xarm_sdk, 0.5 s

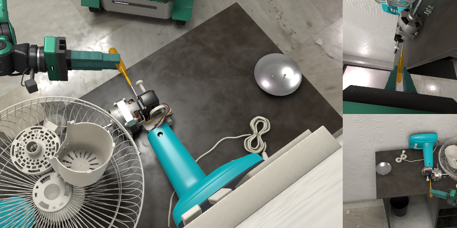R 974 147 33, -23 95 -19, 13 -16 -98, 17. Camera 1404 372 901, -34 -6 -94, -17 98 0
arm.set_servo_cartesian([973.8, 146.7, 33.2, -101.0, -4.7, 14.6])
arm.set_gripper_position(114)

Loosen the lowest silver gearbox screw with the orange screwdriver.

arm.set_servo_cartesian([975.0, 147.8, 31.4, -99.1, -4.0, 14.4])
arm.set_gripper_position(55)
